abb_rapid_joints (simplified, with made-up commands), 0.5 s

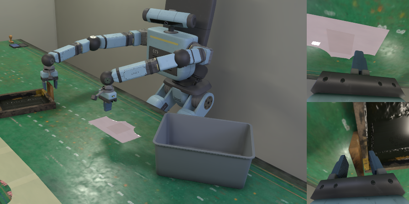R joints 89 12 -98 30 97 -85 -61, 851 -248 88, 0 0 -100, 98 -19 0, 56. L joints 103 25 -120 64 112 -74 35, 764 248 102, 0 0 -100, 2 -100 0, 0. Torso joints 230. Camera 1737 1651 896, -62 -67 -40, -74 67 5
T_ROB_R: MoveAbsJ [89.5,11.8,-98.0,30.0,96.9,-85.4,-61.4], v10, fine, tool0;
T_ROB_R: g_MoveTo 55.8;
T_ROB_L: MoveAbsJ [103.3,24.8,-119.7,64.5,111.8,-74.3,34.7], v10, fine, tool0;
T_ROB_L: g_MoveTo 0.0;
Set_torso [230.3];

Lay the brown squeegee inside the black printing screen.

T_ROB_R: MoveAbsJ [89.5,11.8,-97.9,30.0,96.9,-85.4,-61.5], v10, fine, tool0;
T_ROB_R: g_MoveTo 3.4;
